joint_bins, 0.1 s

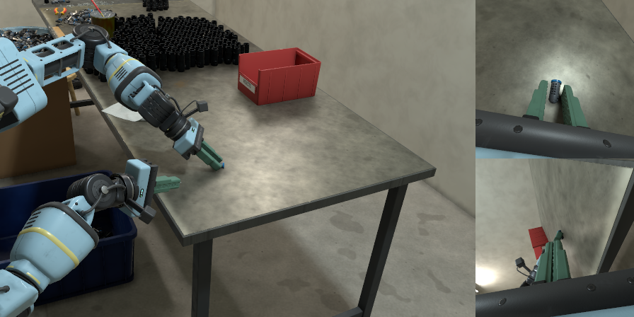R joints 100 -2 -76 91 26 -39 -56, 530 264 80, 44 85 -29, -8 -28 -96, 0. L joints -22 95 46 120 40 -52 70, 557 479 17, 72 19 -67, 26 -97 0, 23. Torso joints 243. Camera 912 -612 735, -22 82 -52, 95 30 7

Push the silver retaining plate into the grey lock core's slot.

128 128 128 128 128 128 128 0 128 128 128 128 128 128 128 57 128
